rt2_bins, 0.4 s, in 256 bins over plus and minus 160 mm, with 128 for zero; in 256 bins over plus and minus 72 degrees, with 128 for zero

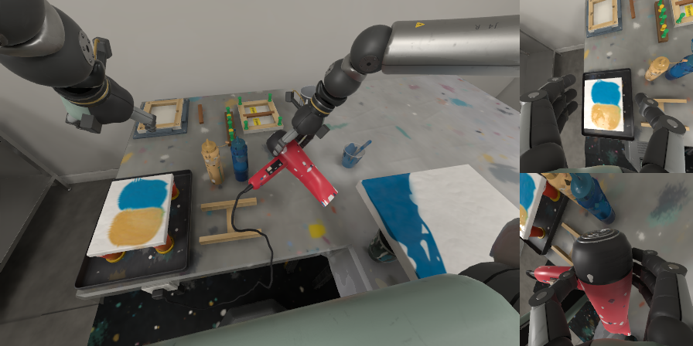R 546 -179 228, 12 41 -90, 58 -77 -27, 71, tips 0 -47 145, 23 41 147, 0 42 147, -23 42 147. L 529 199 387, 58 20 -79, -10 -95 -31, 88, tips 0 54 145, 23 -52 147, 0 -52 147, -23 -53 147. Base. Camera 128 -16 648, 62 -12 -78, -19 -98 0

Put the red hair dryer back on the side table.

0 174 81 96 116 138 117 141 128 128 128 128 128 128 128 128 128 128 128 128 129 128 128 128 128 128 75 128 128 128 128 128 128 128 128 128 128 128 128 128 128 128
